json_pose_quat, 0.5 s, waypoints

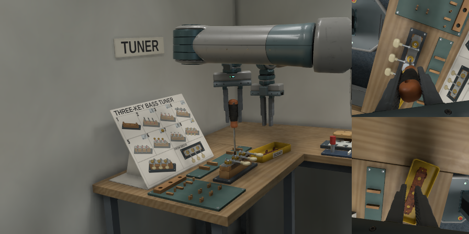R 476 -414 127, 0 0 -100, -99 14 0, 18. L 517 -113 204, 0 0 -100, 95 32 0, 33. Base. Camera 67 1153 475, 47 -86 -19, -88 -46 -6
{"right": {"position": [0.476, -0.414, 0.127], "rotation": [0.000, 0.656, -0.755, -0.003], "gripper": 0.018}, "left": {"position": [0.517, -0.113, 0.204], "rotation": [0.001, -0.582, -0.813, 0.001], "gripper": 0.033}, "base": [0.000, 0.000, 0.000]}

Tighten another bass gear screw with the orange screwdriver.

{"right": {"position": [0.475, -0.414, 0.127]}, "left": {"position": [0.518, -0.112, 0.207], "rotation": [-0.003, -0.026, -1.000, 0.000], "gripper": 0.023}}
